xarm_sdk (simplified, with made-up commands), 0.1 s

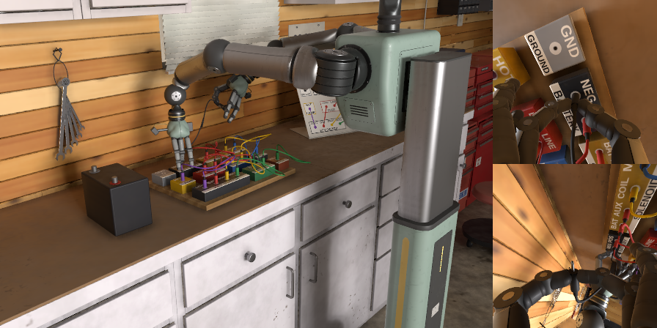R 729 68 236, 39 65 -65, -89 10 -44, 5, tips 0 -13 128, 23 77 145, 0 9 129, -23 84 143. L 677 300 87, -4 3 -100, 91 -40 -5, 5, tips 0 12 144, 23 -77 145, 0 -10 146, -23 -77 145. Base. Camera -688 1305 658, 67 -66 -33, -71 -71 -2
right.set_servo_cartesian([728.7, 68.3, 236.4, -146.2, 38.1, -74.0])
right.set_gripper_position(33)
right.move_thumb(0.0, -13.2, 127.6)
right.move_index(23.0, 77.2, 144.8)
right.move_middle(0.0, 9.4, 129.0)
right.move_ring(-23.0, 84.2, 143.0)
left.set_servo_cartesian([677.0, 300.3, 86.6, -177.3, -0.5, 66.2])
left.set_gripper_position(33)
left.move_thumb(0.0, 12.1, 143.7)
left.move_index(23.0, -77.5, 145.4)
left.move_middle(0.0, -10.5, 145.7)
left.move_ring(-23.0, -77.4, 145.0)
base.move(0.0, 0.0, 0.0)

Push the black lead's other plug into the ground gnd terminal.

right.set_servo_cartesian([729.9, 68.7, 235.9, -146.3, 38.0, -74.1])
right.set_gripper_position(0)
right.move_thumb(0.0, -7.1, 125.2)
right.move_index(23.0, 77.3, 144.7)
right.move_middle(0.0, -4.5, 119.1)
right.move_ring(-23.0, 88.5, 140.0)
left.set_servo_cartesian([676.2, 300.4, 84.4, -177.0, -0.3, 66.1])
left.set_gripper_position(0)
left.move_thumb(0.0, 13.0, 143.7)
left.move_index(23.0, -77.6, 144.6)
